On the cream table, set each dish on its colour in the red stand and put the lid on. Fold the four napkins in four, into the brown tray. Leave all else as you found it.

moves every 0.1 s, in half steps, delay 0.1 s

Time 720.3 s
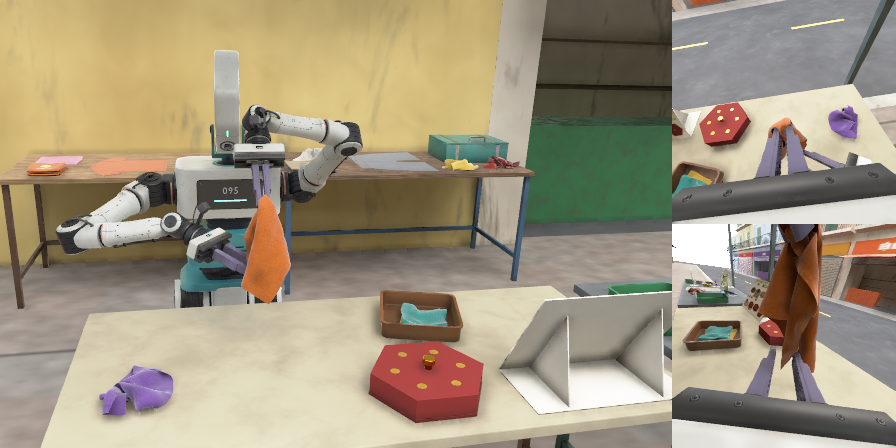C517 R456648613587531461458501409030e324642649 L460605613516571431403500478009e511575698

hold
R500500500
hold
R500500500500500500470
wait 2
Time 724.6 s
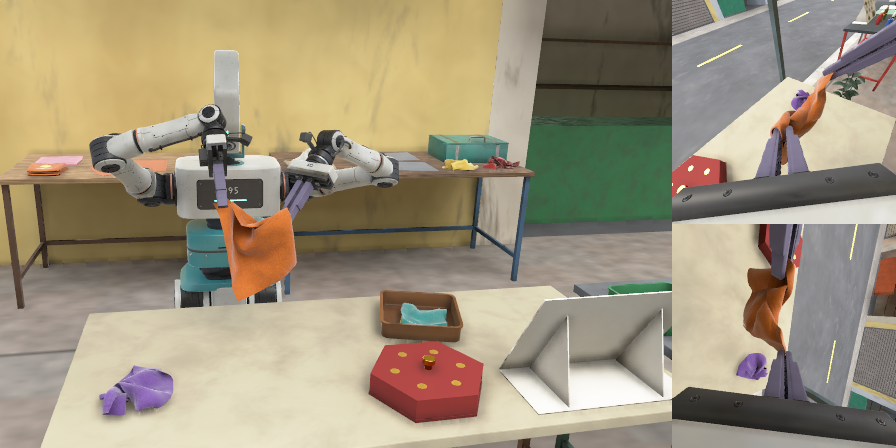C517 R435605607521571433514430430002e350583651 L472614616460564435415500553009e542602713

hold
hold
hold
hold
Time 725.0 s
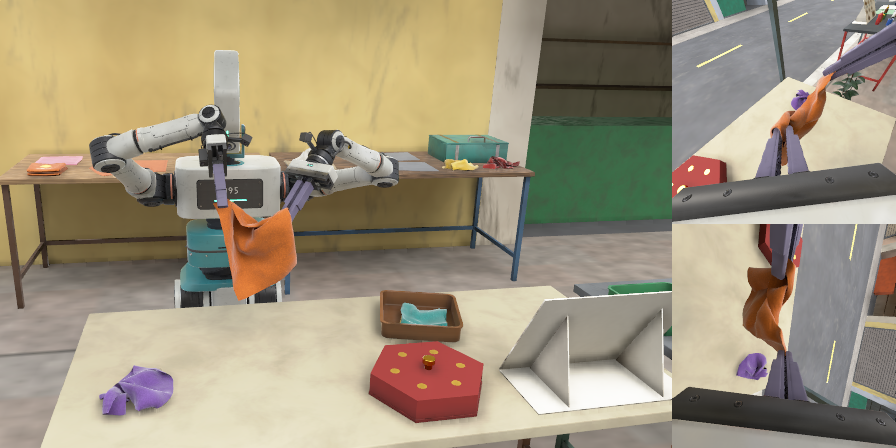C517 R435605607522571433514430430002e350583651 L472614616460564435415500553009e542602713

hold
hold
hold
hold
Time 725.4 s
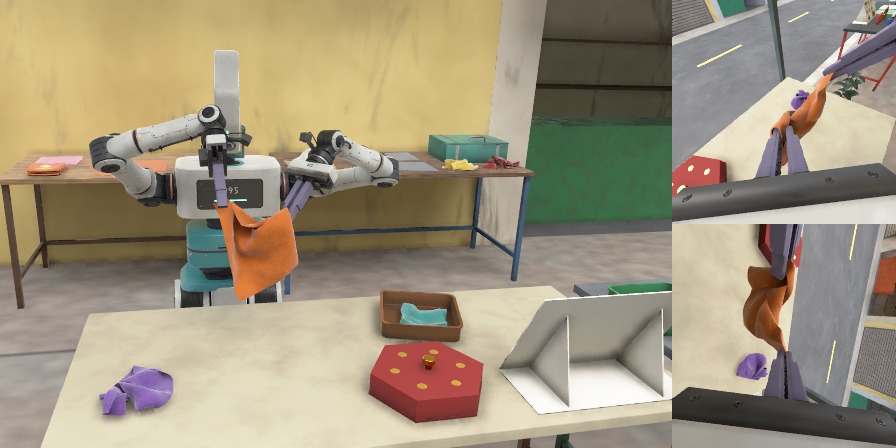C517 R435605607522571433514430430002e350583651 L472614616460564435415500553009e542602713

hold
hold
hold
hold
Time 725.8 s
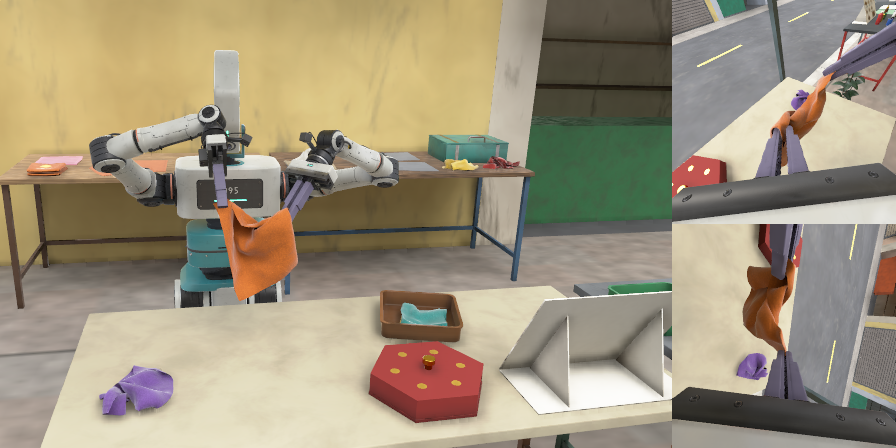C517 R435605607522571433513430430002e350583651 L472614616460564435415500553009e542602713

hold
hold
hold
hold
hold
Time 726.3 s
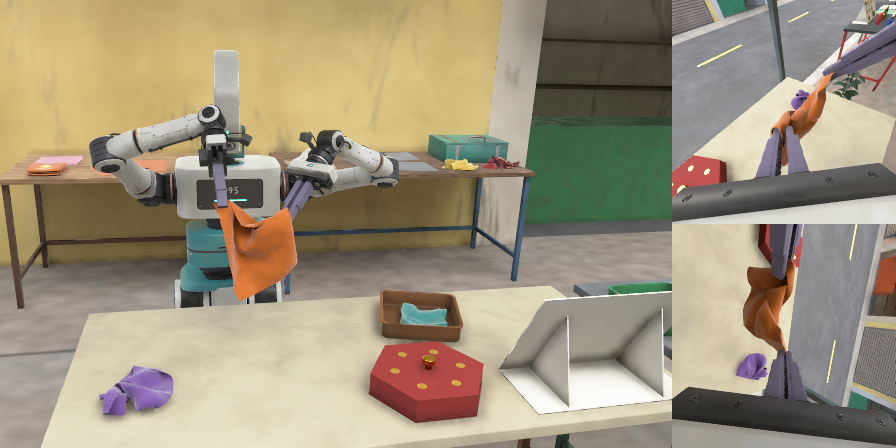C517 R435605607522571433513430430002e350583651 L472614616460564435415500553009e542602713

hold
hold
hold
L500500500500500500504
hold
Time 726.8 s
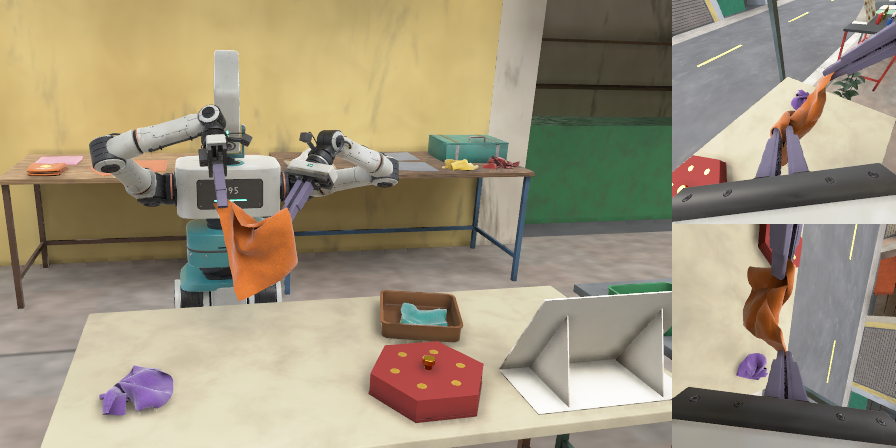C517 R435605607522571433513430430002e350583651 L472614616460564435415500553009e542602713

L500500500500500500510
L500500500500500500506
hold
hold
